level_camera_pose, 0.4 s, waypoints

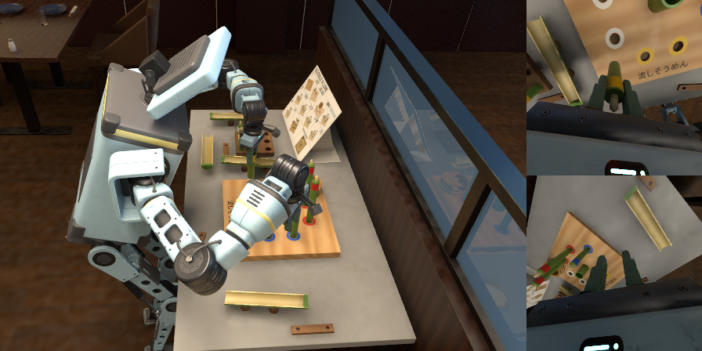R 124 873 844, 12 98 13, -52 18 -83, 26. L 9 1005 1296, -1 100 0, -42 -1 -91, 25. Base. Camera 1193, 3 64 77, 100 -5 0
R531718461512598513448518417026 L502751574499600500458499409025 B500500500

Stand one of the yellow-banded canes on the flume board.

L501756534499600500458499409001
